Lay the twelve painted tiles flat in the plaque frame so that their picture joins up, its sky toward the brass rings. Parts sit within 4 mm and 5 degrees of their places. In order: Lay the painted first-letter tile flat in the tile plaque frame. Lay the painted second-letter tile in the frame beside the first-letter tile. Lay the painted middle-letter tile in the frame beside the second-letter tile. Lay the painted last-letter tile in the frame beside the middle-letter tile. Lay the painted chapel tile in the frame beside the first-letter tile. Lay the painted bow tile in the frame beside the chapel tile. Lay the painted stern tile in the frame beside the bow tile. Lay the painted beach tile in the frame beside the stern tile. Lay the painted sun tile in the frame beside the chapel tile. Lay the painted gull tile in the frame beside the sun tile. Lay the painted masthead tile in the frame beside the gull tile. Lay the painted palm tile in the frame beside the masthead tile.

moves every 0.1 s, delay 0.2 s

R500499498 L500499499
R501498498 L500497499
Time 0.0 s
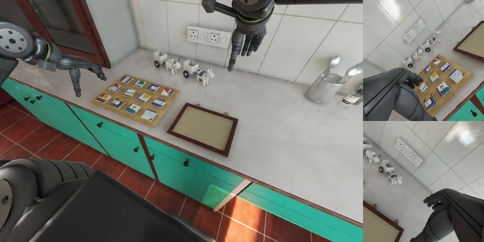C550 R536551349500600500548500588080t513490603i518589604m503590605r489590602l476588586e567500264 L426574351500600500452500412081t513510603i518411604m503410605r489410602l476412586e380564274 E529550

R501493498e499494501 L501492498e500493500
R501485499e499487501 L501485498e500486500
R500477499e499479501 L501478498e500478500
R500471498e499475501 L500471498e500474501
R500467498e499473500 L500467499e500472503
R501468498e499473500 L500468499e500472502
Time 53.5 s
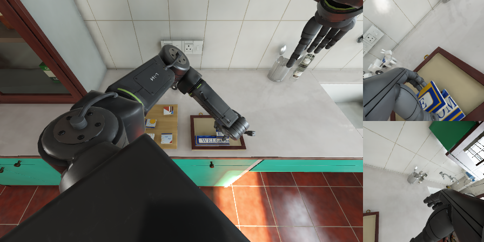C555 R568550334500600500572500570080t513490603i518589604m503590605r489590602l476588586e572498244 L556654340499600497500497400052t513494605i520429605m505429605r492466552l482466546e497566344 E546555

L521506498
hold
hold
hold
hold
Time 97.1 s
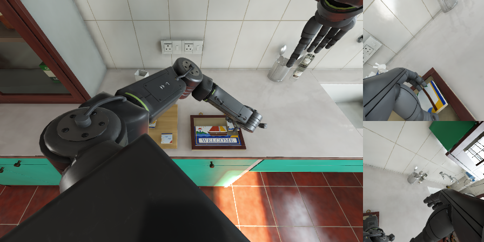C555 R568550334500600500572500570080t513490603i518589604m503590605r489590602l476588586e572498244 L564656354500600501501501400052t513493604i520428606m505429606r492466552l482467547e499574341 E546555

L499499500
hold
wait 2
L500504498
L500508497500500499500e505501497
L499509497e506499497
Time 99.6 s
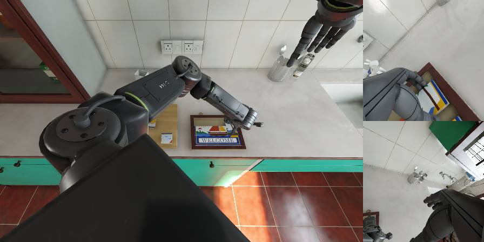C555 R568549334500600500572500570080t513490603i518589604m503590605r489590602l476588586e572498244 L563659353500599489497489401059t513497604i520425606m505425605r492465551l482467546e497572342 E546555

L499498487r500500502l501501502
L500499486r500500501l500500501
L500499488
L499499491l500499501
L499499494
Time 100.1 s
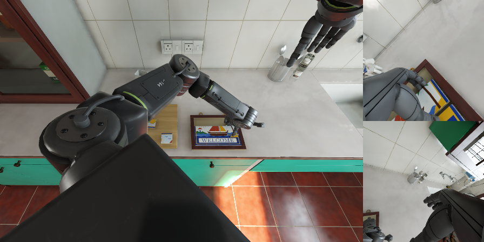C555 R568549334500600500572500570080t513490603i518589604m503590605r489590602l476588586e572498244 L562658349500599485496485401060t513497604i520425606m505425605r492466555l482468549e497572343 E546555

hold
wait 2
L500499502
L500498506i500502500
L499493506
L499488504501500500500e498490503
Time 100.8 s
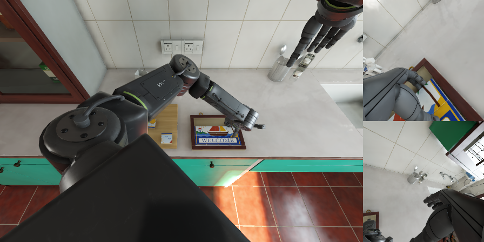C555 R568549334500600500572500570080t513490603i518589604m503590605r489590602l476588586e572498244 L562658349500599485496485401060t513497604i520424605m505424605r492466555l482467550e497572343 E546555

L495486501502500500500r500500501
L489486501503500500500
L475488501504500500500
L460489503505501500500i500499500
L442491504505501500500
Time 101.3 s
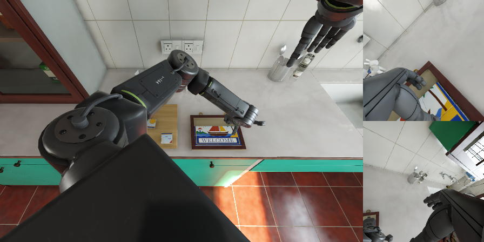C555 R568549334500600500572500570080t513490603i518589604m503590605r489590602l476588586e572498244 L560654350500599487496487401060t513497604i520425605m505424605r492466555l482467550e493568345 E546555

L430492506505501500500e444487516
L423494507504500500500e436487513
L420496507503500500500e431488508
L419498506503501501500e428491502
L420499506e427491496
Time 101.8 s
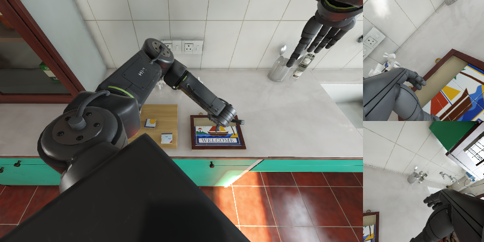C555 R568550334500600500572500570080t513490603i518589604m503590605r489590602l476588586e572498244 L531650353501600495495495400060t513497604i520424605m505424605r492466556l482467550e469563351 E546555

L420500505502501501500e424494488
L420502505502500500500e417499478
L419503506502500500500e416499469
L419504507502501500500e421495462
L420504507502501501500
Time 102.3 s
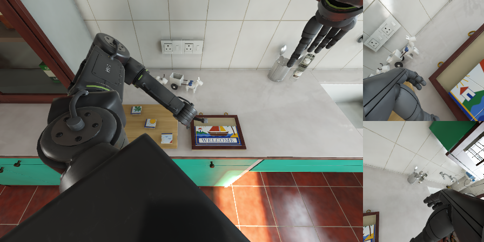C555 R568550334500600500572500570080t513490603i518589604m503590605r489590602l476588586e572498244 L500651356501600497494498400060t513497604i520424605m505424605r492466556l482467550e435561345 E546555

L422505507502501501500
L430507506
L440509505502500500500
L458510503
L473510501501500500500
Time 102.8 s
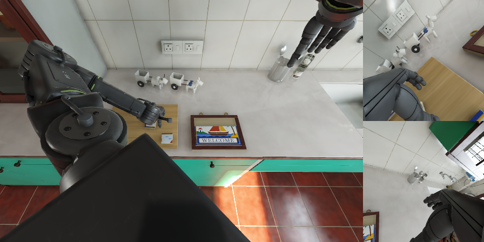C555 R569549334500600500572500570080t513490603i518589604m503590605r489590602l476588586e573498244 L468653360500600500492500400060t513497604i520424605m505424605r492466556l482467550e411556329 E546555

L487506500
hold
L499500499
hold
hold
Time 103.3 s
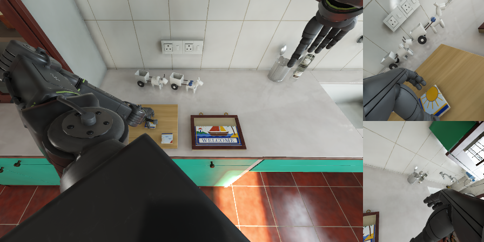C555 R569550334500600500572500570080t513490603i518589604m503590605r489590602l476588586e573498244 L458656361500600501492501400060t513497604i520424605m505424605r492466556l482467550e409555327 E546555

hold
hold
L501499499
L502499499
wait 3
L498500498
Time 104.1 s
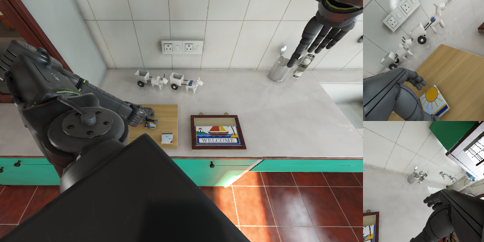C555 R569550334500600500572500570080t513490603i518589604m503590605r489590602l476588586e573498244 L459657361500600501492501400060t513497604i520424605m505424605r492466556l482467550e409555327 E546555

L496501498500499500500
L495505498
L496508499500498500500
L498510499
L500509499
L500506498
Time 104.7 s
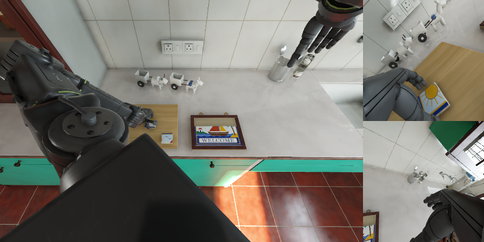C555 R569550334500600500572500570080t513490603i518589604m503590605r489590602l476588586e573498244 L457659361500600501494501400060t513497604i520424605m505424605r492466556l482467550e410556328 E546555

hold
hold
hold
hold
hold
Lt500495500i500505500m500505500
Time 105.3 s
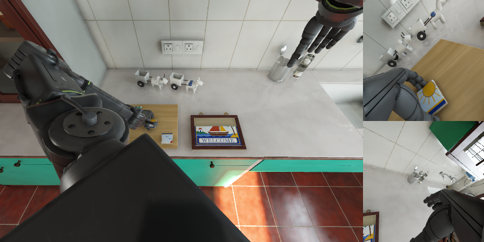C555 R569550334500600500572500570080t513490603i518589604m503590605r489590602l476588586e573498244 L457661360500600501494501400060t513497604i520424605m505424605r492466556l482467550e412556330 E546555

hold
Lt500495500m500505500
Lt500499500i499500500m500501500
Lt500496500i500501500m500502500r500500499l500500499
Lr500500498l500500498
L500497499t500495500i500502500r500500497
L500493499i500503500m500503500l500500498
L502490499500501500500r500500498
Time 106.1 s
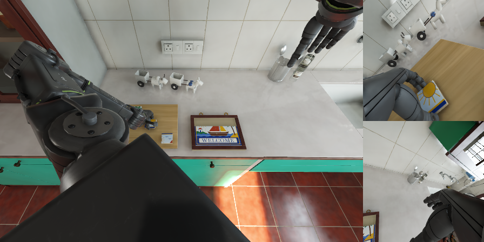C555 R569550334500600500572500570080t513490603i518589604m503590605r489590602l476588586e573498244 L457661360500600501494501400052t513493604i520428605m505428605r492466554l482467548e411556330 E546555

L505488499499503500500r500499498
L513488500497508501500t500495500
L524487501494515501500
L538487502491523502500
L550487502489530503500
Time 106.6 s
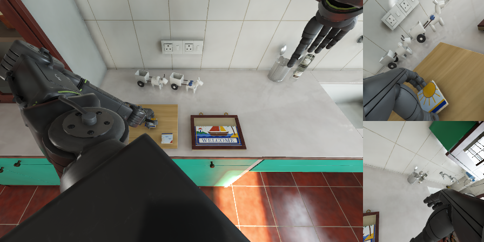C555 R569549334500600500572500570080t513490603i518589604m503590605r489590602l476588586e573498244 L460657361500600498489498401052t513493605i520429605m505429605r492465551l482467547e410555328 E546555

L561489502489537504500
L569490502490542504500
L577492502494546503500
L582493501498550501500
L583495500502551497500
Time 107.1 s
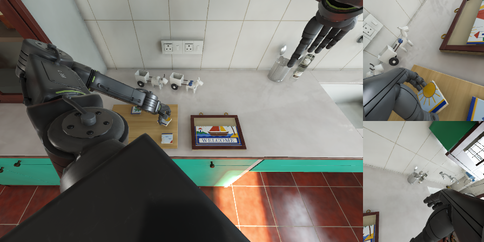C555 R569550334500600500572500570080t513490603i518589604m503590605r489590602l476588586e573498244 L486652362488598485439481423052t513493604i520429605m505429606r492465551l482467547e419558336 E546555

L579498500504550492500
L569501500505544489500
L556503500504536488500
L541504500504526489500
L529505500503519491500
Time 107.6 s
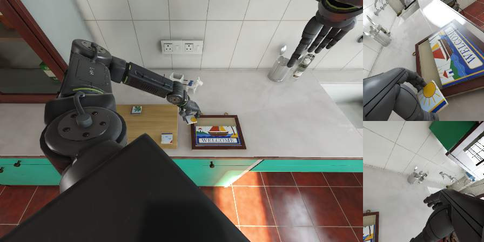C555 R569550334500600500572500570080t513490603i518589604m503590605r489590602l476588586e572498244 L516652363490599496404489475052t513493604i520429605m505429606r492465551l482467547e440563347 E546555

L519506500502512493500
L512507499501508496500
L506506498
L502503498500502499500
hold
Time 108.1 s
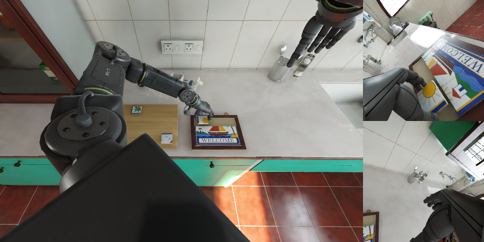C555 R568550334500600500572500570080t513490603i518589604m503590605r489590602l476588586e572498244 L527655363501600500400501498052t513493604i520429605m505429606r492465551l482467547e447566348 E546555

hold
hold
hold
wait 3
L500498497
hold
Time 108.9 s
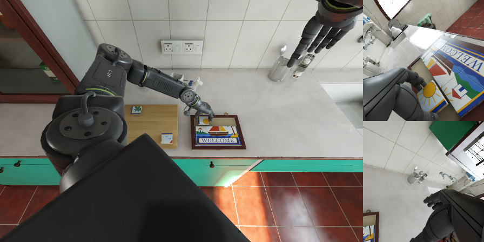C555 R568550334500600500572500570080t513490603i518589604m503590605r489590602l476588586e572498244 L527656363501600500400501499052t513493604i520429605m505429606r492465551l482467547e447567348 E546555

hold
hold
L501504500t501495500i499502500l501499499
L501508500
L501509499
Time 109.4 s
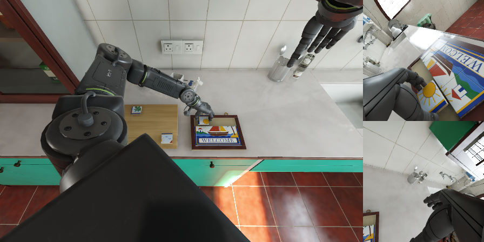C555 R568550334500600500572500570080t513490603i518589604m503590605r489590602l476588586e572498244 L527656363501600500400501499052t513493605i520429605m505429606r492465551l482467547e447567348 E546555

L501506496
L500503496
L500502496
L500502497
L500503498
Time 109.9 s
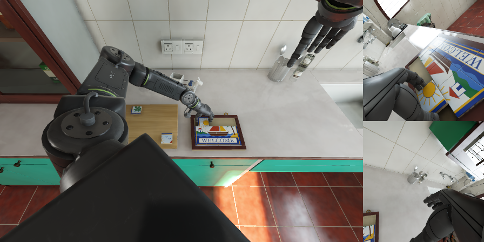C555 R568550334500600500572500570080t513490603i518589604m503590605r489590602l476588586e572498244 L528659363501600500400501499052t513493605i519429605m505429606r492465551l482466546e448569348 E546555

hold
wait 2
Lt500496500m500502499
L499499498t500499500i500501500m500501500
Lt500501500i500499500m500499500
L499499497500500501500t500502500i500498500m500499500e504496502
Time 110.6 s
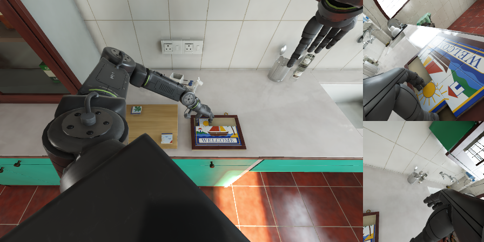C555 R568550334500600500572500570080t513490603i518589604m503590605r489590602l476588586e572498244 L527660363501600500400501499053t513494604i519428605m505428605r492465551l482466546e448569348 E546555

L500498497500500506500t500502500i500498500m500498500e510491504
L502496497500499511500t500503500i500497500m500497500
L501495497500497513500i500498500
L499495498500496512500m500497500
L494496498
L490497498
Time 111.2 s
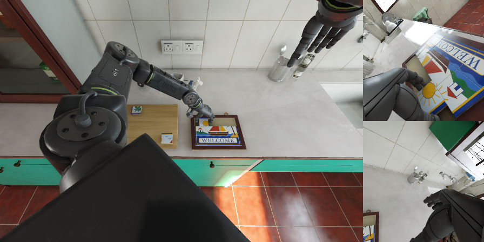C555 R569549334500600500572500570080t513490603i518589604m503590605r489590602l476588586e572498244 L527659362490599499401490497059t513497604i520425605m505425605r492465551l482466546e453565350 E546555

L487498498r500500501l500500501
L487498498
L490499498
L493499498
L496499498
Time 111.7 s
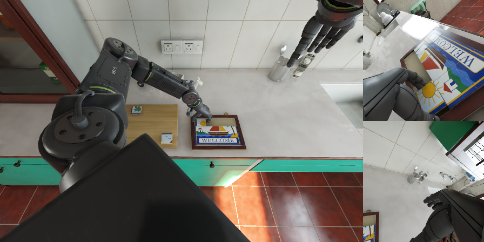C555 R568549334500600500572500570080t513490603i518589604m503590605r489590602l476588586e572498244 L522658362486599499401485496060t513497604i520425605m505424605r492465552l482466547e450564350 E546555

hold
Lm500501500
hold
hold
L503499498m501502500
L507498498i500502500
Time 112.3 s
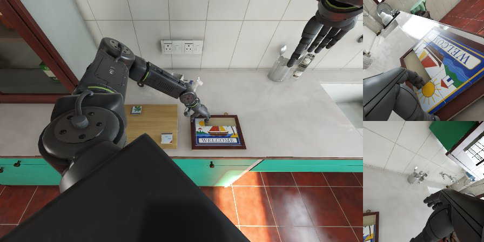C555 R568549334500600500572500570080t513490603i518589604m503590605r489590602l476588586e572498244 L521658362486599499401485496061t513497604i520424605m505423605r492465552l482466547e449564349 E546555

L507493498
L505487498r500501501l500501501e504493502
L501486498500499499500i500499500r500500502l500501502e499493501
L499488497500497498500
L495491496501495498500r500500502
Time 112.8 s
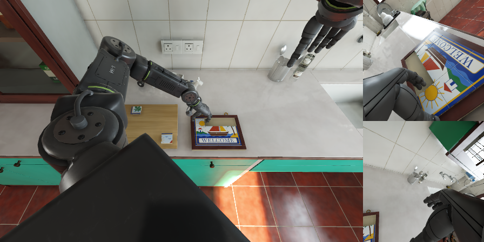C555 R568550334500600500572500570080t513490603i518589604m503590605r489590602l476588586e572498244 L523655362486599499401486495060t513497604i519425605m506425605r492466553l482467548e450562350 E546555

L492492494501492497500l500500501
L488492492501488497500
L484493489500484496500r500500501
L479494486500480497500
L475494484501475497500
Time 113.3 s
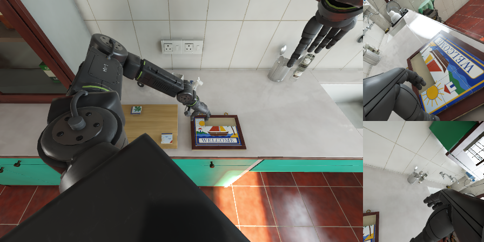C555 R568550334500600500572500570080t513490603i518589604m503590605r489590602l476588586e572498244 L519652359490600498403490479060t513497604i520424605m506425605r492466555l482467550e442561348 E546555

L470495482502470497500
L465496480502464496500
L459498477503458496500
L453499474503451497500
L449501471503446497500
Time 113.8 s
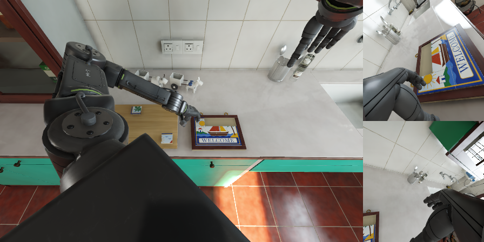C555 R569549334500600500572500570080t513490603i518589604m503590605r489590602l476588586e573498244 L504651351496600497424495435060t513497604i519424605m506425605r492466555l482467550e427563341 E546555

L447504470503444497500
L451508471503448498500
L457511475503456500500e507512502
L469513481502468501500
L480513488501479501500
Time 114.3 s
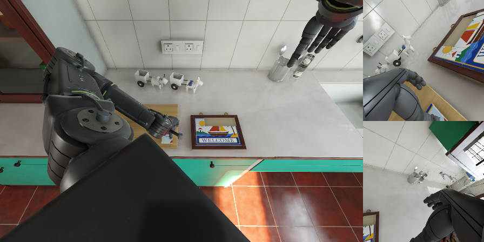C555 R569550334500600500572500570080t513490603i518589604m503590605r489590602l476588586e573498244 L486653341501600500483500401060t513497604i519424605m506425605r492466555l482467550e423565338 E546555

L490510493
hold
L498501498500499501500
hold
hold
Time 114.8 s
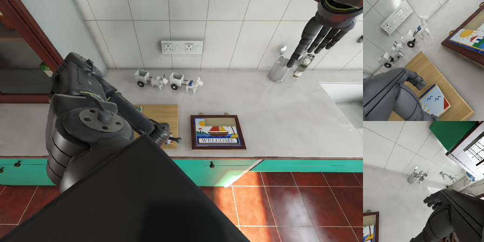C555 R569550334500600500572500570080t513490603i518589604m503590605r489590602l476588586e573498244 L480657338500600501502501400060t513497604i519424605m506425605r492466555l482467550e425568339 E546555

hold
hold
hold
L501500499
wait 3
L499504499500499500500
L499509499501498500500
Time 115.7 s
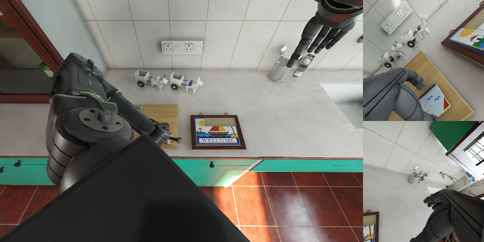C555 R569550334500600500572500570080t513490603i518589604m503590605r489590602l476588586e573498244 L481657338500600501502501400060t513497604i519424605m506425605r492466555l482467550e425569339 E546555

L499512498
L499511498
hold
hold
L500500499
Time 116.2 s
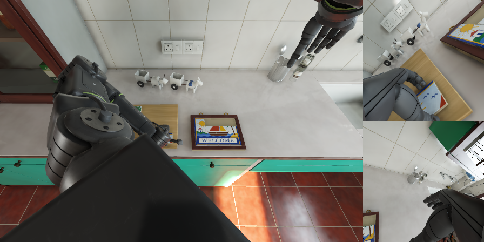C555 R569550334500600500572500570080t513490603i518589604m503590605r489590602l476588586e573498244 L480661338500600501504501400060t513497604i519424605m506425605r492466555l482467550e427571339 E546555

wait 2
Lt500495500i500505500m500505500
L500499499
Lt500495500i500505500m500505500
Lt500495500i500504500m500503500
Li500502500m499502500
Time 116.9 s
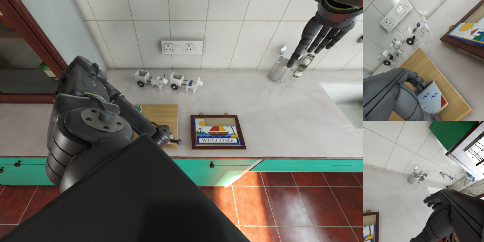C555 R569550334500600500572500570080t513490603i518589604m503590605r489590602l476588586e573498244 L480661338500600501503501400052t513494604i520429605m505429605r492466555l482467550e427571339 E546555

Lt500495500r500500498l501500499
L500497499t500494500i500502500m500502500l501500498
L500493499r500500498
L504490498499500499500t500495500m500503499r500500498l500500498e503492504
L507488500e513486511
L514486506500500500500e525481518
L523485513e531482519
L538485521
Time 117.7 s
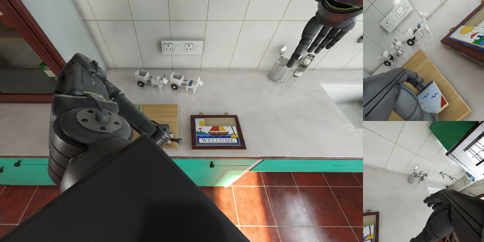C555 R569549334500600500572500570080t513490603i518589604m503590605r489590602l476588586e573498244 L482657339501600500503500400052t513494604i520429605m505429605r492466552l482467547e431567342 E546555

L554486528
L566488533500501500500
L572490536
L575493537500502500500e559499512
L575496537e562501508
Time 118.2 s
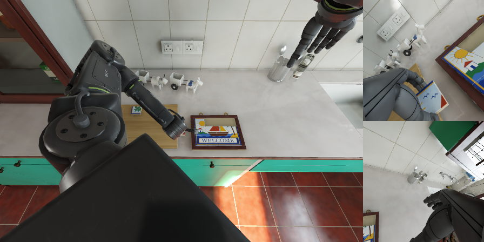C555 R569550334500600500572500570080t513490603i518589604m503590605r489590602l476588586e573498244 L504653351500600500503501400052t513494604i520429605m505429605r492466552l482467547e448565349 E546555

L571500535e560502504
L563503530501501499500e553506499
L548507523e543507497
L531509515
L516508508
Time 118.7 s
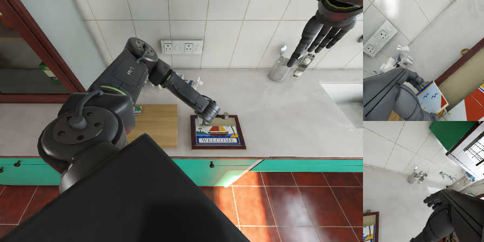C555 R568550334500600500572500570080t513490603i518589604m503590605r489590602l476588586e572498244 L531653365499600500501500400052t513494604i520429605m505429605r492466552l482467547e471565351 E546555

L506505502
hold
hold
hold
L499503498503501500500
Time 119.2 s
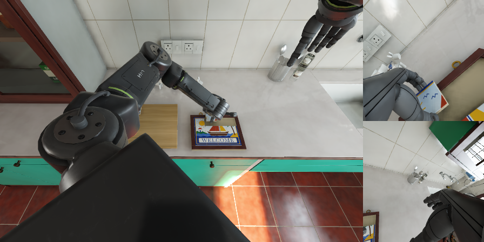C555 R568549334500600500572500570080t513490603i518589604m503590605r489590602l476588586e572498244 L537655368500600501501501400052t513494604i520429605m505429605r492466552l482467547e476567350 E546555

L497507498505502500500
L497508498507502500500
L497506498506502500500
L497503497504501500500
L497502498
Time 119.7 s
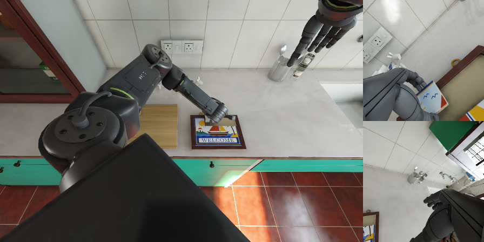C555 R568549334500600500572500570080t513490603i518589604m503590605r489590602l476588586e572498244 L536658368500600507499507400052t513494604i520429605m505429605r492466552l482467547e476569349 E546555

hold
L499500499
hold
hold
L500499498t500498500i500501500m500501500
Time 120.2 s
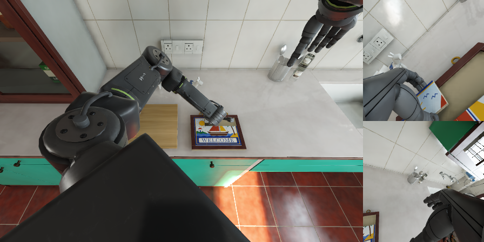C555 R568549334500600500572500570080t513490603i518589604m503590605r489590602l476588586e572498244 L535659368500600509498509400052t513494604i520429605m505429605r492466552l482467547e476570349 E546555

L499499498t501500500i500501500m500501500
Lt500501500i500499500m500499500
L499499498499500500500t500502500i500498500m500498500
L499497499495501500500t500502500i500497500m500497500
L499495500490502500500t500503500i500497500m500497500
L499494499488503500500t500501500i500497500m500497500r500500501l500500501
L499496497488503500500r500500502
